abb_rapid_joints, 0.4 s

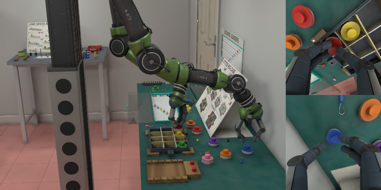R joints -5 17 60 -20 -40 -150, 617 -203 67, 0 0 -100, -97 26 0, 28, tips 0 -23 145, 12 22 147, -12 22 146. L joints -30 0 80 36 -92 73, 353 -8 60, 1 4 -100, -71 -70 -3, 9, tips 0 14 145, 12 -11 147, -12 -13 147. Torso joints 814. Base. Camera 173 -1568 721, 2 95 -32, 100 -3 -3
T_ROB_R: MoveAbsJ [-4.5,16.6,60.1,-19.5,-39.7,-149.6], vmax, fine, tool0;
T_ROB_R: g_MoveTo 27.6;
T_ROB_R: Set_thumb [0.0,-22.6,145.3];
T_ROB_R: Set_index [11.5,22.0,146.9];
T_ROB_R: Set_middle [-11.5,22.2,146.3];
T_ROB_L: MoveAbsJ [-30.4,0.0,80.3,36.3,-91.9,73.0], vmax, fine, tool0;
T_ROB_L: g_MoveTo 8.8;
T_ROB_L: Set_thumb [0.0,13.8,145.0];
T_ROB_L: Set_index [11.5,-11.4,146.5];
T_ROB_L: Set_middle [-11.5,-12.7,146.9];
Set_torso [814.2];
Set_base [0.0,0.0,0.0];

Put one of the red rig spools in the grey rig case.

T_ROB_R: g_MoveTo 28.0;
T_ROB_R: Set_thumb [0.0,-23.2,146.2];
T_ROB_R: Set_index [11.5,22.1,146.8];
T_ROB_R: Set_middle [-11.5,22.3,146.3];
T_ROB_L: MoveAbsJ [-30.3,0.8,76.7,36.3,-89.6,71.2], vmax, fine, tool0;
T_ROB_L: g_MoveTo 10.1;
T_ROB_L: Set_thumb [0.0,15.6,145.2];
T_ROB_L: Set_index [11.5,-13.1,146.6];
T_ROB_L: Set_middle [-11.5,-14.4,146.9];
Set_base [0.0,0.1,0.0];
